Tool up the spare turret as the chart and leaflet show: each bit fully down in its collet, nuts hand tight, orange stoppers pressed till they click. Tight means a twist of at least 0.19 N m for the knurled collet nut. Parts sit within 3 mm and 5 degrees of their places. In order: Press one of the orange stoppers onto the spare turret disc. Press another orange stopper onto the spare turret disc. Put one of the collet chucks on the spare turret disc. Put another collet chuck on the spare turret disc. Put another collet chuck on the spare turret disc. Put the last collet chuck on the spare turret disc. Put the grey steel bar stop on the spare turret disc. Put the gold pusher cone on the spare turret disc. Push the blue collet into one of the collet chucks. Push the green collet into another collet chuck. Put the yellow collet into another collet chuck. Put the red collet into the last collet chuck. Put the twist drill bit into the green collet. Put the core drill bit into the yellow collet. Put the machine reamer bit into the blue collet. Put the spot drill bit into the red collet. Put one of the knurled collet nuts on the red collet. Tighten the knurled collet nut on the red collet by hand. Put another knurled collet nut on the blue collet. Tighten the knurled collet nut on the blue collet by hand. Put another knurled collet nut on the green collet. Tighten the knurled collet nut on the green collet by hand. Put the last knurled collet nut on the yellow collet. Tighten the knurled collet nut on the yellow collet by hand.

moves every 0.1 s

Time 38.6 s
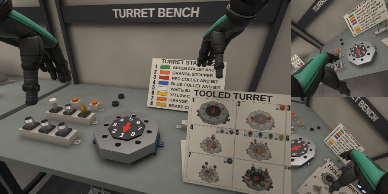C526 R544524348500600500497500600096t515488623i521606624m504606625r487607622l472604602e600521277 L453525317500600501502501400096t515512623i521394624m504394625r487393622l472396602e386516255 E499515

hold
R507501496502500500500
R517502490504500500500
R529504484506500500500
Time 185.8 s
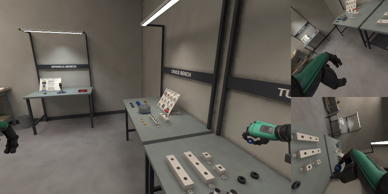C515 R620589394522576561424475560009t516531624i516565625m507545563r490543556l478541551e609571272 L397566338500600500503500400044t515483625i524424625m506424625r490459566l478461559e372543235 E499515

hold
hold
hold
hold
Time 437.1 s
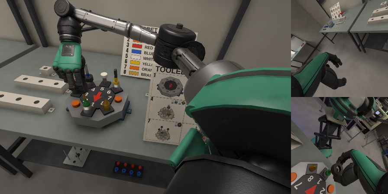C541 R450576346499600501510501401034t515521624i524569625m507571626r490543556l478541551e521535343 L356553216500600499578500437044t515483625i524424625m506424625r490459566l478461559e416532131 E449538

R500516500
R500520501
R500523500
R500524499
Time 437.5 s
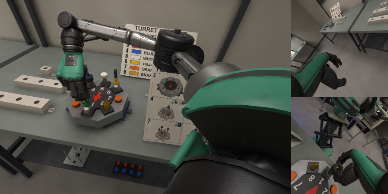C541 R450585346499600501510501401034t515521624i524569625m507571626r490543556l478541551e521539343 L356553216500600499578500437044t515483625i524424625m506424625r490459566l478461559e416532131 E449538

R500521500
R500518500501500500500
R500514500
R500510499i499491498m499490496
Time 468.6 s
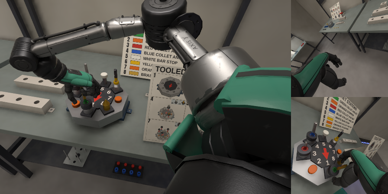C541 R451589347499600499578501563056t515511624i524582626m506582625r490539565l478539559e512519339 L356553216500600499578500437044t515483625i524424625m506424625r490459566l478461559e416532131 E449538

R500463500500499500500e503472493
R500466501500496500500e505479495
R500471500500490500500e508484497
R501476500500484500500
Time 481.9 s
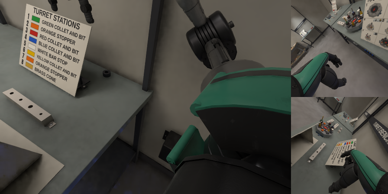C542 R459523344500600500413499550072t515488623i516605624m506544575r490540566l478539559e545529343 L359552213500600499578499437044t515483625i524424625m506424625r490459566l478461559e420526128 E449538

hold
hold
R500500500
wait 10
E508497
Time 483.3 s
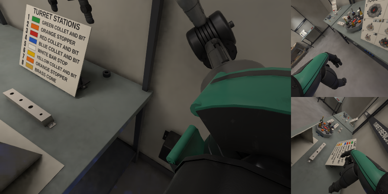C542 R459523344500600500413500550072t515488623i516605624m506544575r490540566l478539559e545529343 L359552213500600499578499437044t515483625i524424625m506424625r490459566l478461559e420526128 E449538

E532488
E565476
E598463
E619455
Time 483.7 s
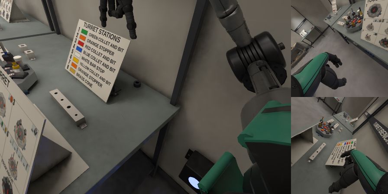C538 R491525350500600500430500571072t515488623i516605624m506544575r490540566l478539559e574530325 L360553251500600499558499419044t515483625i524424625m506424625r490459566l478461559e396528152 E464532

E623454
E609459
E578471
hold
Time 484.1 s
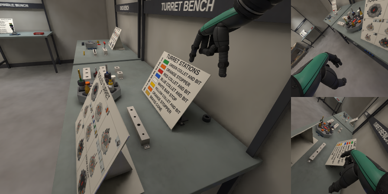C530 R543528341500600500466500594072t515488623i516605624m506544575r490540566l478539559e608533284 L383556305499600499519499402044t515483625i524424625m506424625r490459566l478461559e374531201 E489523

hold
hold
hold
hold
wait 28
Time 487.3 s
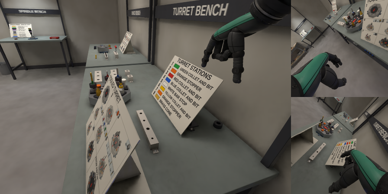C530 R548528339500600500470500595072t515488623i516605624m506544575r490540566l478539559e610534279 L386557310499600499515499401044t515483625i524424625m506424625r490459566l478461559e373531205 E492522

R509508505501501499500t500510502i499489502
R519518511502501497500t500515502i499484502
R529527517502502496500t500516501i500483501
R535533520503502495500t500512500i500488500
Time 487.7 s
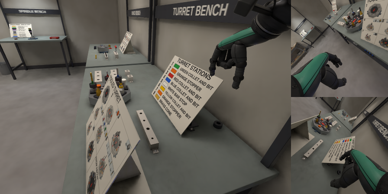C530 R556537344504600503472499596048t515503625i515588625m506544575r490540566l478539559e614536275 L386557310499600499515499401044t515483625i524424625m506424625r490459566l478461559e373531205 E492522

R536537521504503495500t500510500i500496500
R535538520504503494500t500506500i500495500
R533540519504503494500t500506500i500495500m500500499
R532542518504502494500t501515499i501483499m500500497r500500498l500501498
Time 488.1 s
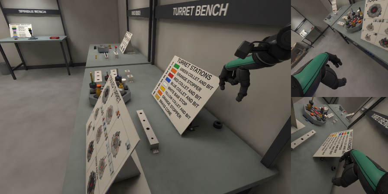C530 R571553353512599508475496597036t515512625i515581625m506544574r490540566l478539559e620540266 L386557310499600499515499401044t515483625i524424625m506424625r490459566l478461559e373531205 E492522

R530545517504502495500t500501500i500497500m500499500r500500501l501500500
R528546516503502495500i500503500m500500501r500500501
R525548514503502495500l500500501
R523549513503502496500
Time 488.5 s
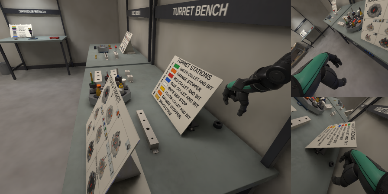C530 R583573360520597511477494597035t515513625i515581625m506544574r490540566l479539559e622542260 L386557310499600499515499401044t515483625i524424625m506424625r490459566l478461559e373531205 E492522

R521551512503502496500
R519551511503502496500
R517551509502502497500
R513547507502501497500
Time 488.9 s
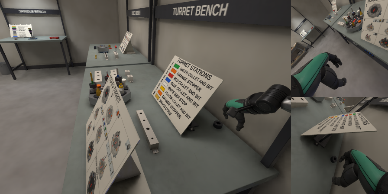C530 R590591364524596513480492598036t515512625i515581625m506544575r490540566l478539559e623545259 L386557310499600499515499401044t515483625i524424625m506424625r490459566l478461559e373531205 E492522

R509536505502501497500
R506523503
R503510501
R501503500
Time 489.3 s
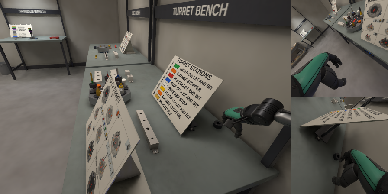C530 R593602365527595514480491598036t515512625i515581625m506544575r490540566l478539559e622547259 L386557310499600499515499401044t515483625i524424625m506424625r490459566l478461559e373531205 E492522

hold
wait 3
R500501510500500499500e496501509
R499503520499500498500
R498503526499499498500
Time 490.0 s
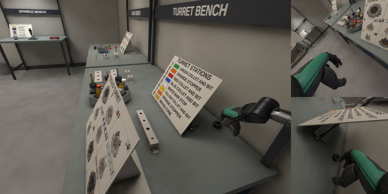C530 R593603370528595514480492598036t515512625i515581625m506544575r490540566l478539559e621548263 L386557310499600499515500401044t515483625i524424625m506424625r490459566l478461559e373531206 E492522

R499505526498499498500
R500506525498499498500
R499508523498499498500
R499509521498499498500
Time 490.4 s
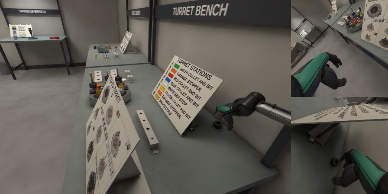C530 R593606380530595511479496598036t515512625i515581625m506544575r490540566l478539559e614553272 L386557310499600499515499401044t515483625i524424625m506424625r490459566l478461559e373531205 E492522

R500508518497499499500
R500505511
hold
hold
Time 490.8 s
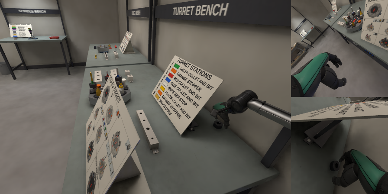C530 R593608385531595508478499597036t515512625i515581625m506544575r490540566l478539559e610555277 L386557310499600499515499401044t515483625i524424625m506424625r490459566l478461559e373531205 E492522

hold
hold
R501503506
R502506512500499500500
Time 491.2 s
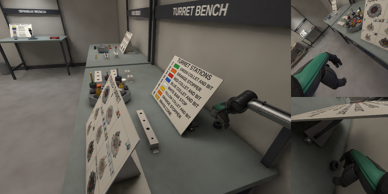C530 R593609386531595509478498597036t515512625i515581625m506544575r490540566l478539559e610555278 L386557310499600499515499401044t515483625i524424625m506424625r490459566l478461559e373531206 E492522

R502509512
R502511508500499500500
R501513505
R501512503500499500500
